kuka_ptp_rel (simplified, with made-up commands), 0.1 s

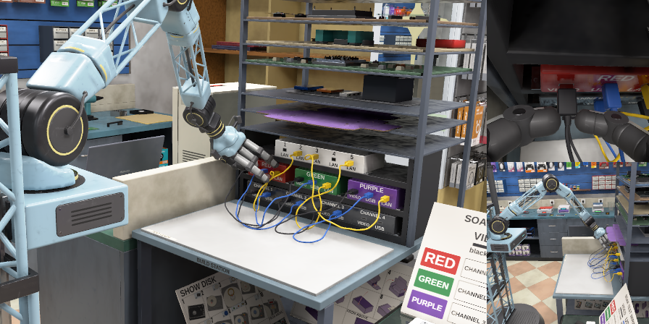R joints -17 51 10 92 85 -28 16, 906 262 130, 67 -12 -73, -4 -99 13, 12, tips 0 -19 158, 30 97 175, 0 17 161, -30 96 175. Torso joints 630. Base. Camera -444 -998 579, 71 67 -23, 69 -72 3

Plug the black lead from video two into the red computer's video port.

PTP_REL {A1 -0.07, A2 0.27, A3 0.18, A4 -0.67, A5 1.37, A6 -0.79, A7 -0.69}
GRIP(0.0)
